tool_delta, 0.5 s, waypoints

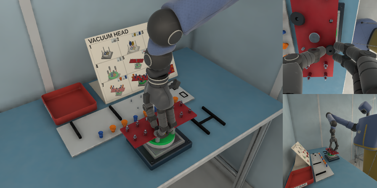R 54 612 588, 3 100 -4, 54 -5 -84, 16, tips 0 -21 175, 15 18 177, -15 17 176. Base. Camera 755, 0 63 78, 100 0 0

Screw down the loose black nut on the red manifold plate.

R499500500500505402499t500502499i500500500m500501500 B500500500
